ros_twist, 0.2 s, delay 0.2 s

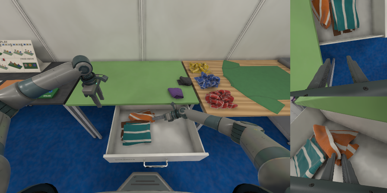R 602 -79 662, 16 79 -59, 57 -56 -60, 19. L 554 278 947, 1 0 -100, -100 -2 -1, 50. Base. Head 0 48. Camera 135 1 1468, 67 0 -75, 0 -100 0

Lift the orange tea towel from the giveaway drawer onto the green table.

right_twist: {linear: {x: 0.000, y: 0.000, z: 0.000}, angular: {x: 0.00, y: 0.00, z: 0.00}}
right_gripper: {position: 0.032}
left_twist: {linear: {x: 0.000, y: 0.000, z: 0.000}, angular: {x: 0.00, y: 0.00, z: 0.00}}
left_gripper: {position: 0.050}
cmd_vel: {linear: {x: 0.000, y: 0.000}, angular: {z: 0.00}}
head: {pan: 0.00, tilt: 0.00}
